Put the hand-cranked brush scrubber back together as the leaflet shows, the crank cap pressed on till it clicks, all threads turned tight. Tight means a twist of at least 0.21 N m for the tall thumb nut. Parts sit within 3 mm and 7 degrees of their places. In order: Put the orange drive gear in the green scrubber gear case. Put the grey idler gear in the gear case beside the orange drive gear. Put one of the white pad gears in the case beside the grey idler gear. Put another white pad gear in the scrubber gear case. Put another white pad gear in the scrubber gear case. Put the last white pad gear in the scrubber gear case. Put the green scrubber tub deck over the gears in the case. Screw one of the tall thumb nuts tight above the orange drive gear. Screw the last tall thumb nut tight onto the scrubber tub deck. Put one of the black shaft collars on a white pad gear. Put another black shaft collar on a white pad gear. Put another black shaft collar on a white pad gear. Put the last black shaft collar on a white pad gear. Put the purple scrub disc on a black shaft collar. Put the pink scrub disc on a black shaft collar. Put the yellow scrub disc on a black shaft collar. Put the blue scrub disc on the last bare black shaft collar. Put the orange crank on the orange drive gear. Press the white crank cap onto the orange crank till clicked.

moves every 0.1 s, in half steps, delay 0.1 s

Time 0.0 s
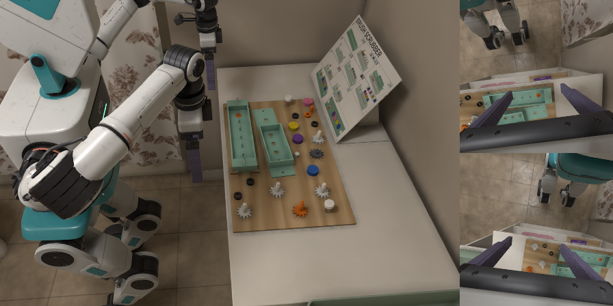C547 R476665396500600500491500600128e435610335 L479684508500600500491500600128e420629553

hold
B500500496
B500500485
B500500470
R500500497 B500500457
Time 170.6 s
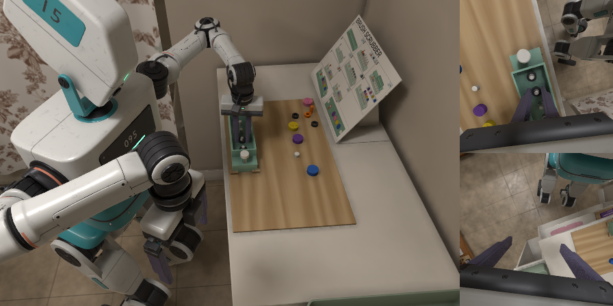C547 R474665336500600500542500591128e408609303 L505721467500600500400500508024e477659537

hold
L500500500
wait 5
L500500500500500500510
hold
hold
hold
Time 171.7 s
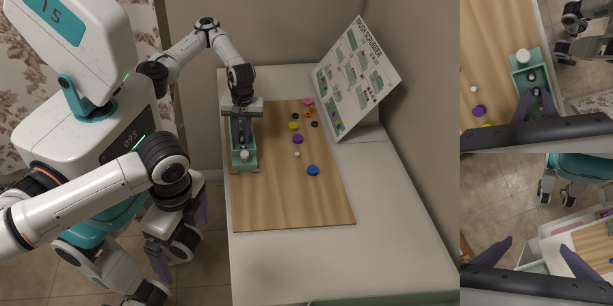C547 R474665336500600500542500591128e408609303 L505721467500600500400500508024e477659537

hold
hold
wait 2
L500478500
L500456500
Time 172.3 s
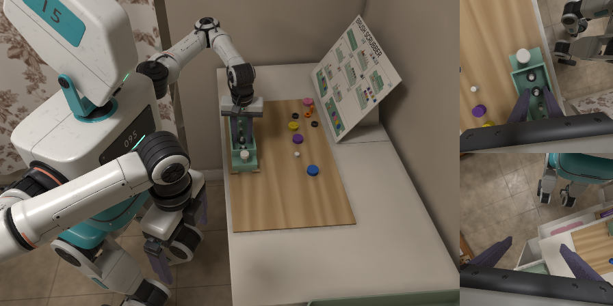C547 R474665336500600500542500591128e408609303 L505721467500600500400500508034e477659537

L499454498
L500464500
L504480502
L509496508500504500504
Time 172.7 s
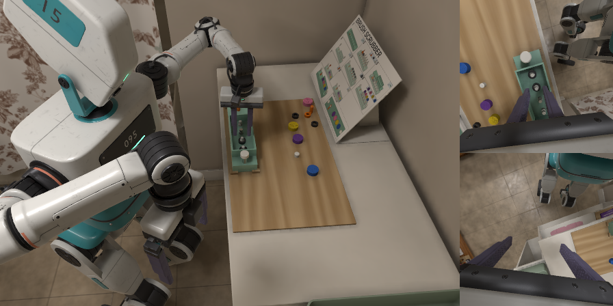C547 R474665336500600500542500591128e408609303 L505712468500600500400500508034e478658536

L528502523500512500500
L551500541500520500500
L574500558500528500500
L588500572500534500500
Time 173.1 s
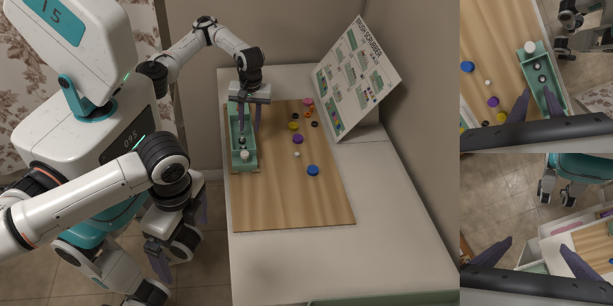C547 R474665336500600500542500591128e408609303 L516712476500600500402500522038e475658538

L593500578500538500500
L596500578502538499500
L596504578502538499500
L596510578503538497500
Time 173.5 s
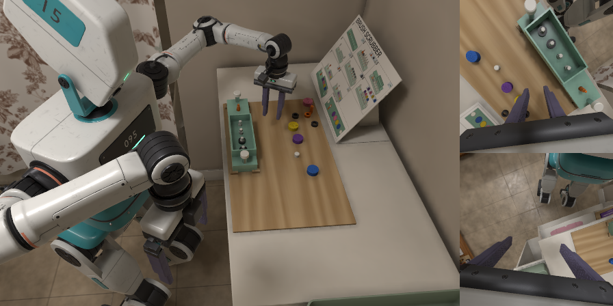C547 R474665336500600500542500591128e407609303 L536712493499600499412499548038e478658537

L592528574502536496500
L583542566500532497500
L562542550502524499500
L539532533503516497500
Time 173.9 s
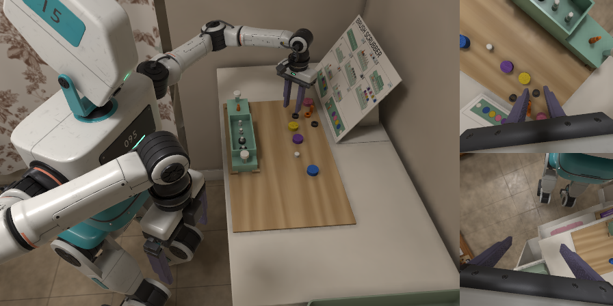C547 R474665336500600500542500591128e407609303 L554719506499600499426500567038e484661532

L520520514
L505510503
L502506499
hold
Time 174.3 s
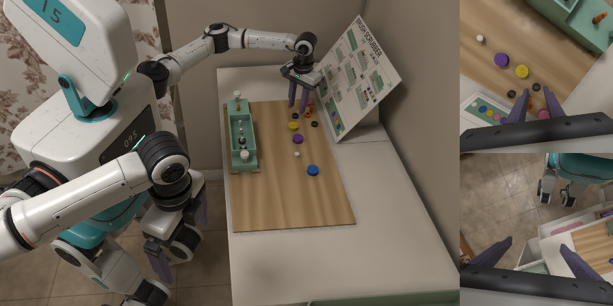C547 R474665336500600500542500591128e407609303 L556722508500600500428500570038e485662532

hold
hold
L499506498500502500500
L499514498
L499526498500502500500
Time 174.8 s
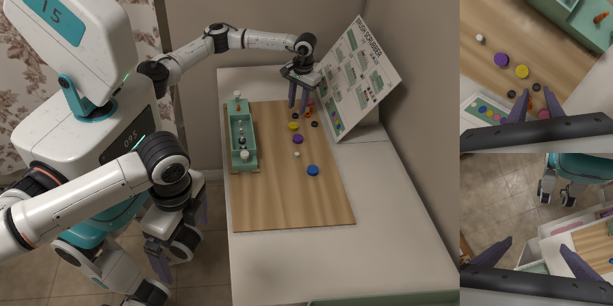C547 R474665336500600500542500591128e408609303 L556723508500600500429500570038e485662532

L500532500
L500528500
L500518500500500500462
L500508500
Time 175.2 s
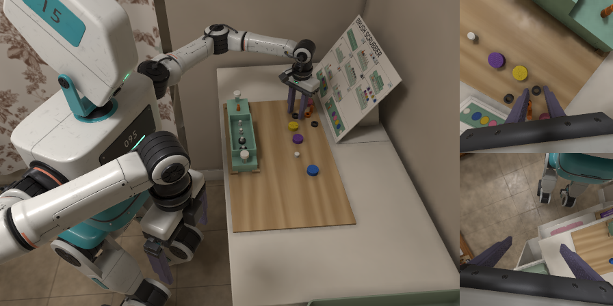C547 R474665336500600500542500591128e408609303 L556729508500600500429500571038e485663532

hold
hold
hold
hold
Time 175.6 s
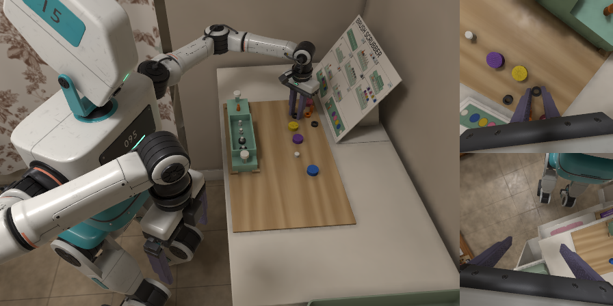C547 R474665336500600500542500591128e408609303 L556730508500600500429500571025e485663532

hold
hold
L487478490500494500500
L467450481500488500500
L440424464500478500500
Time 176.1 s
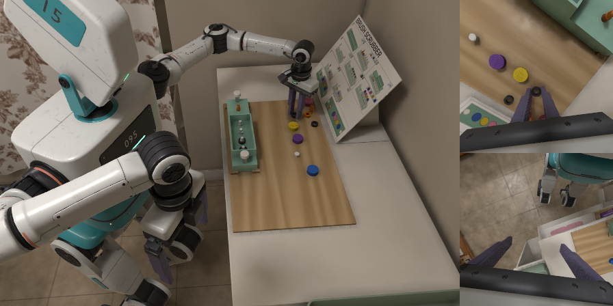C547 R474665336500600500542500591128e408609303 L553725506500600501426500567025e482661534

L417414450498468501500
L401436440498460501500
L394468438497458503500
L390490437498458504500
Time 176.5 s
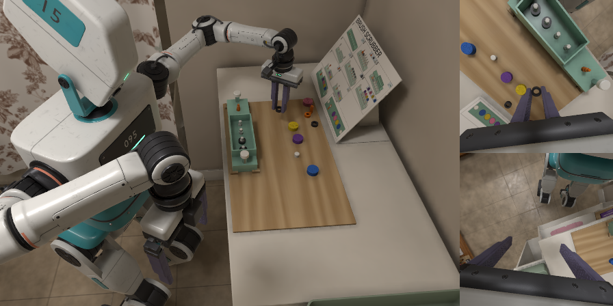C547 R474665336500600500542500591128e408609303 L532711494502600500411501545025e473657539

L391498435498458504500
L397500438498458504500e476498512
L406502443497462503500e484502506
L431502457498472501500
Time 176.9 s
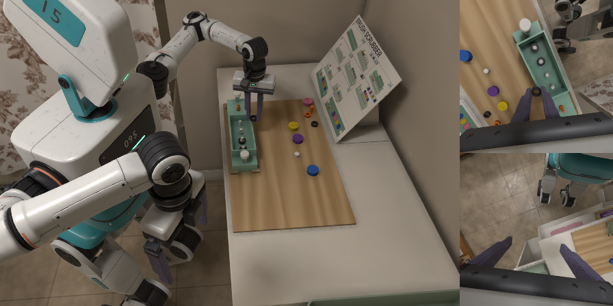C547 R474665336500600500542500591128e408609303 L510711481501600500401501516025e467656542

L455502473500484503500
L480506486498492504500
L493512495
L500518500
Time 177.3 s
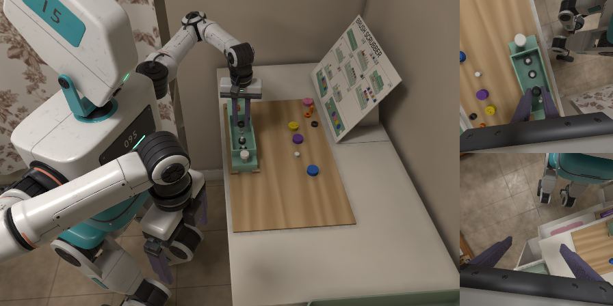C547 R474665336500600500542500591128e408609303 L504712478499600500400499508025e467656542

L500522500
L500514500
hold
hold
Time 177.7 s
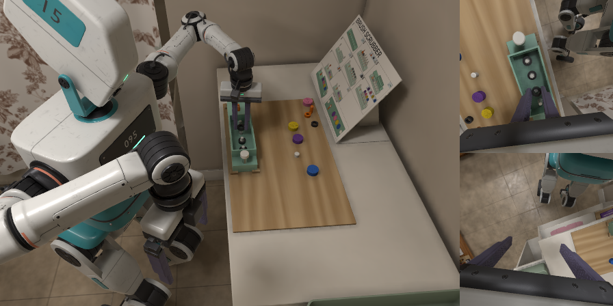C547 R474665336500600500542500591128e408609303 L504715478499600500400500508025e466655542

L500502500
L500504500
L500508500
L501510502500500497500
L500510500
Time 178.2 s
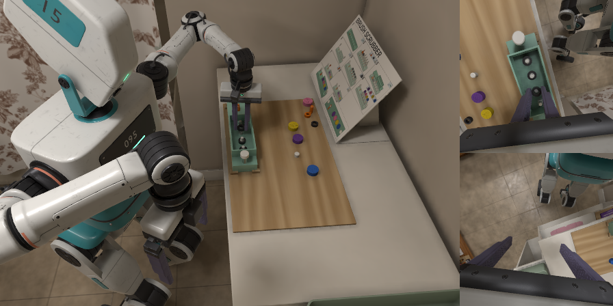C547 R474665336500600500542500591128e408609303 L504717478500600500400500508025e466655542

L500508500
L500510500
L500510500
L500510500
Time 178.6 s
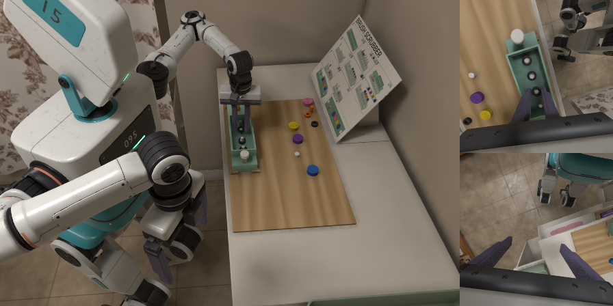C547 R474665336500600500542500591128e408609303 L504719478501600500400501508025e465655542

L500510500
L500510500
L500510500
L502508499
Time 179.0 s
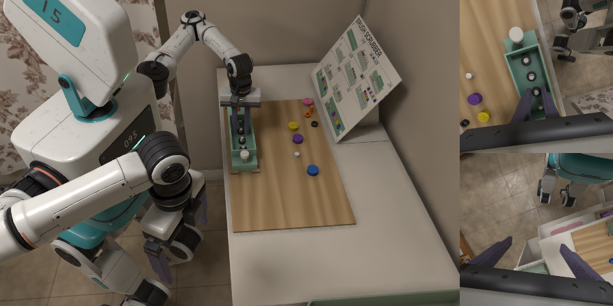C547 R474665336500600500542500591128e408609303 L504721478501600500400501508025e465655542

hold
hold
L500504500500500500510
L500502500500500500509
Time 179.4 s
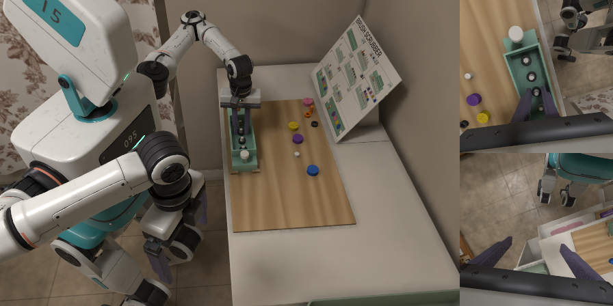C547 R474665336500600500542500591128e408609303 L504722478501600500400501508025e465655542

hold
hold
L500502500
hold
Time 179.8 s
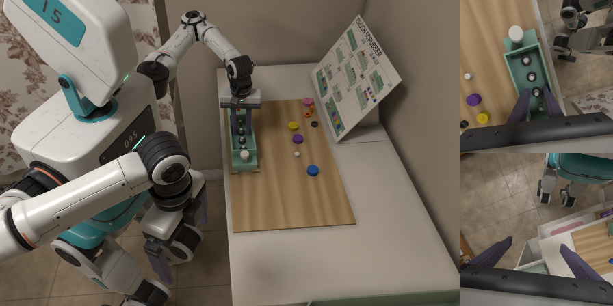C547 R474665336500600500542500591128e408609303 L504722478501600500400501508034e465655542

hold
hold
L500476500
L500456500498500501500
L502452499
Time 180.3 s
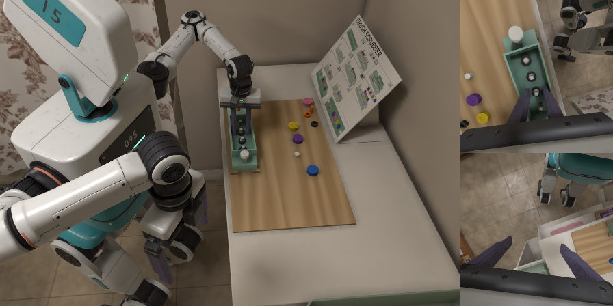C547 R474665336500600500542500591128e408609303 L504718478501600500400501508034e465655542

L500462500
L504478502
L514494504501500502504
L540500510
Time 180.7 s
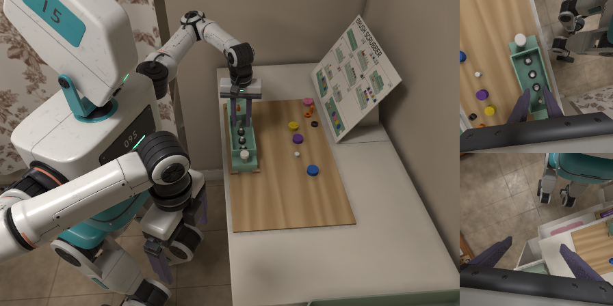C547 R474665336500600500542500591128e408609303 L505712478500600499400500508034e467655542

L569502519
L599502529
L617500534
L625500535
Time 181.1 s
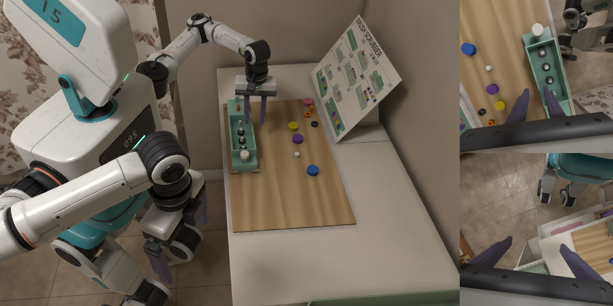C547 R474665336500600500542500591128e408609303 L522712483499600499400499508038e476658538

L626502536
L626504536e563512459
L626510536e566504451
L622526535502498496500e565508444
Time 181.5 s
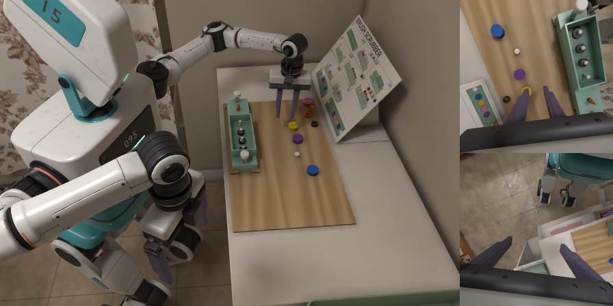C547 R474665336500600500542500591128e407609303 L546712489498600499400498508038e486661531

L612542532
L585542525
L554532517
L528520508
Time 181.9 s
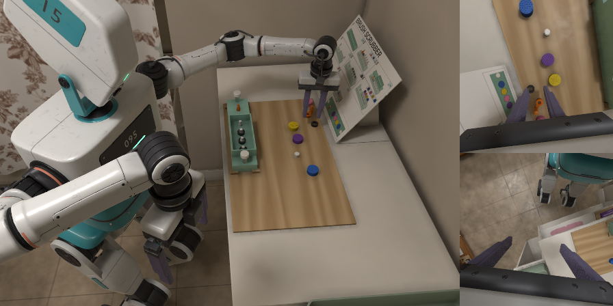C547 R474665336500600500542500591128e407609303 L569720495498600499400498507038e499663518

L510510502
L503504500
L501502502
L500502500
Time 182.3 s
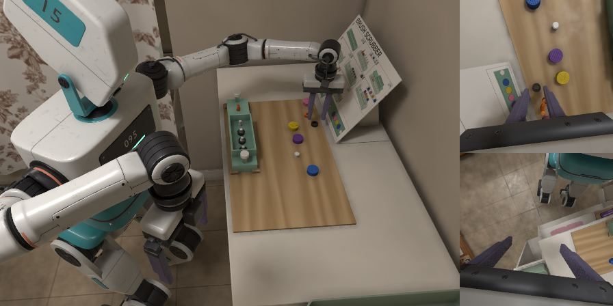C547 R474665336500600500542500591128e408609303 L572722496500600500400500507038e501664516

hold
hold
hold
L500506500500502500500
L499514498
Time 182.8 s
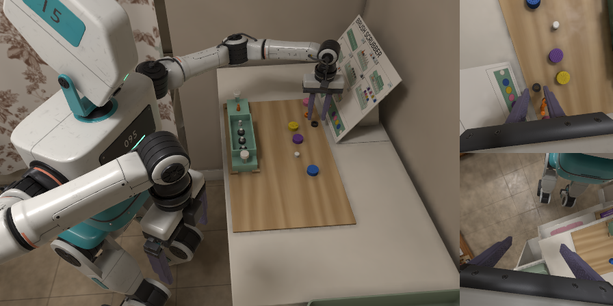C547 R474665336500600500542500591128e408609303 L572723496500600500400500507038e500664516

L499526498500502500500
L502530499
L500526500
L500518500500500500462
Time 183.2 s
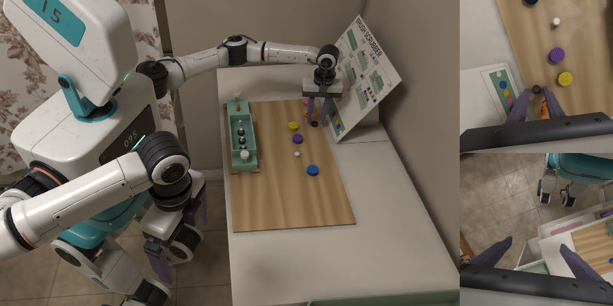C547 R474665336500600500542500591128e408609303 L572728496500600500400500509038e500665516

L500510500
hold
L500500500
hold
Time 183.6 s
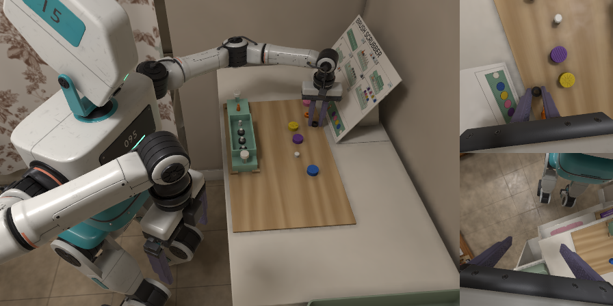C547 R474665336500600500542500591128e408609303 L572730496500600500400500509025e500666516

hold
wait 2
L486476499
L466450497
L437424494
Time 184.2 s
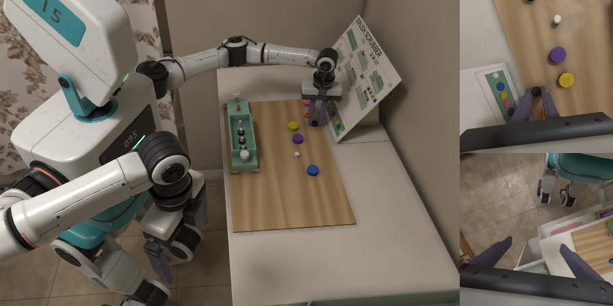C547 R474665336500600500542500591128e408609303 L570727496500600500400500509025e498664520

L410414488500500500500
L392436485
L382468486
L379492485
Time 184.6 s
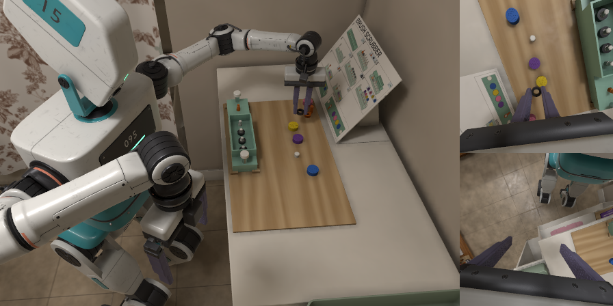C547 R474665336500600500542500591128e408609303 L550712494502600501400502509025e484660533

L379498485
L379500485
L381502484
L386502484
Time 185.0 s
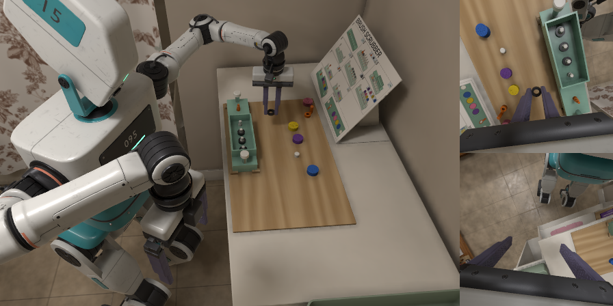C547 R474665336500600500542500591128e408609303 L527711491502600501400502509025e471656540

L399500487e433490521
L426500490e451496513
L455502494e473498505
L478506496e489500502
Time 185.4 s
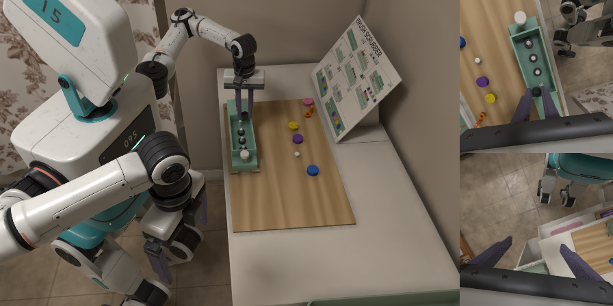C547 R474665336500600500542500591128e408609303 L506711489502600501400502509025e456654545

L493512498
L500518500
L501522502
L500514500
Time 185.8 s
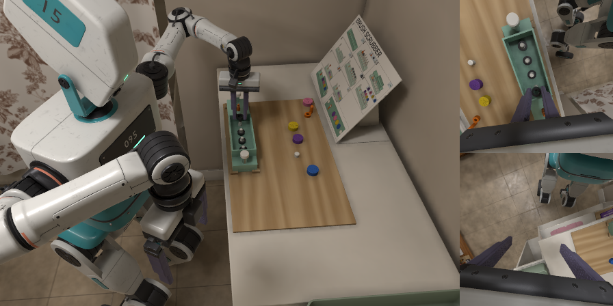C547 R474665336500600500542500591128e408609303 L503714489500600500400500509025e454653545

hold
L500500500
hold
hold
L502504499
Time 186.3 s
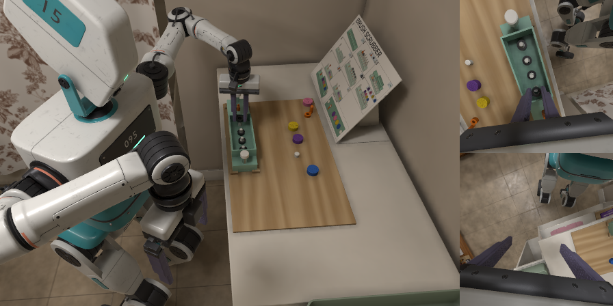C547 R474665336500600500542500591128e408609303 L503716489500600500400500509025e454653545

L503508500500498500500
L503510500
L500510500
L499510498
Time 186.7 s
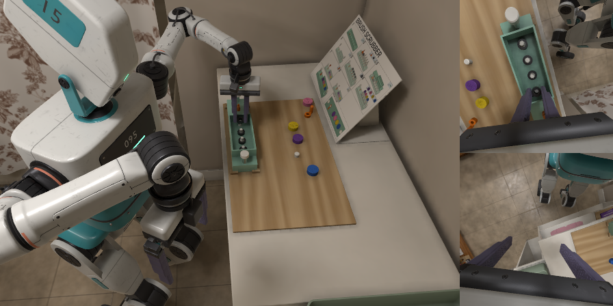C547 R474665336500600500542500591128e408609303 L504718488500600500400500508025e454653545

L500510500
L500510500
L500510500
L500508500
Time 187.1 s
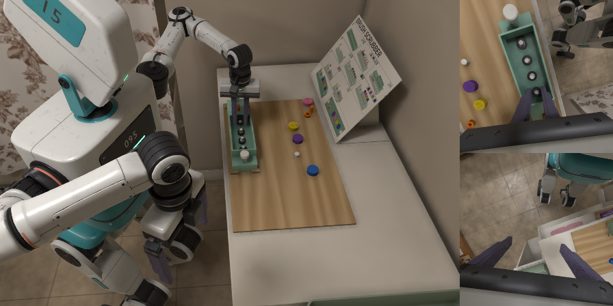C547 R474665336500600500542500591128e408609303 L504720488500600500400500508025e454653545

L500508500
L500510500
L500510500
hold
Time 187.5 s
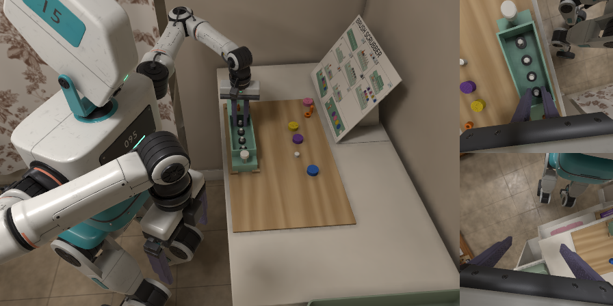C547 R474665336500600500542500591128e408609303 L504722488500600500400500508025e454653545

hold
L500500500
hold
hold
hold
L500500500500500500510
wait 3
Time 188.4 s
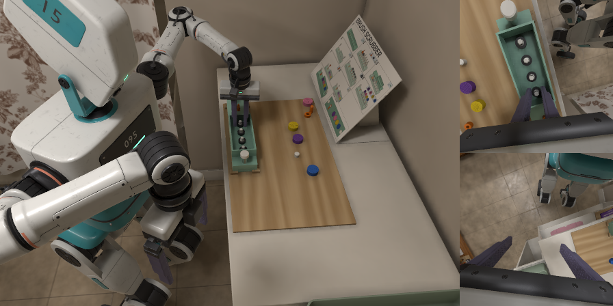C547 R474665336500600500542500591128e408609303 L504722488500600500400500508029e454653545

hold
hold
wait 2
L500478500
L500456500
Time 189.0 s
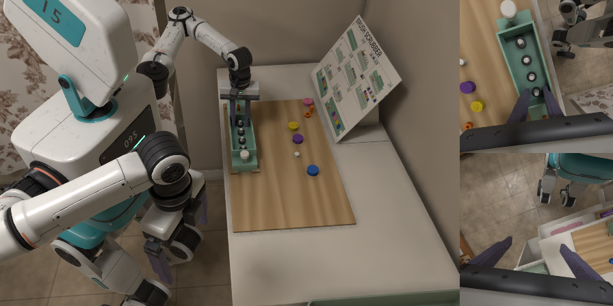C547 R474665336500600500542500591128e408609303 L504720488500600500400500508035e454653545

L500454500498500501500
L500466500
L504482499
L513494497501500502514
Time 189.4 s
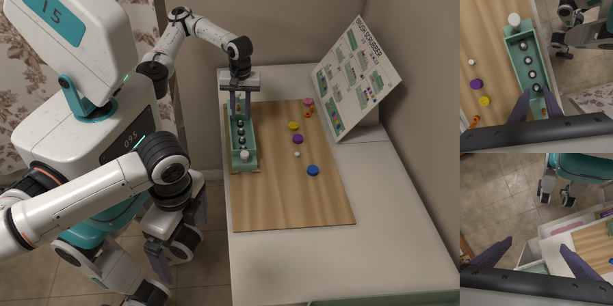C547 R474665336500600500542500591128e408609303 L504712488500600499400500508035e455653545

L536500493501502502500
L565500486500506500500
L594500480500508500500
L613502474502508499500
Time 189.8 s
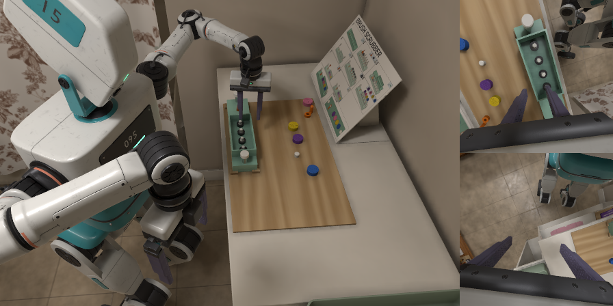C547 R474665336500600500542500591128e408609303 L514712486499600500401499511049e463655543

L621506472500508497500
L621510472500508497500
L614528476502508499500
L605544478500508497500e566516445
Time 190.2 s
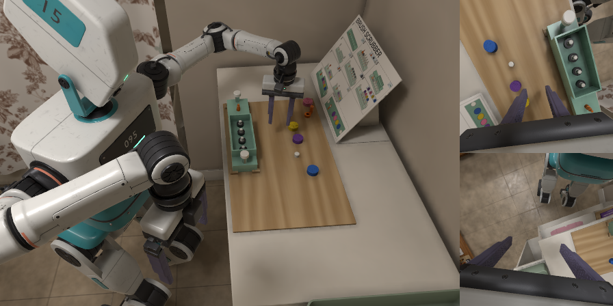C547 R474665336500600500542500591128e407609303 L543715479498600500401499517049e489663528

L579544485500506497500e544508459
L550530491e525512473
L523518496502502496500e509508489
L507510499
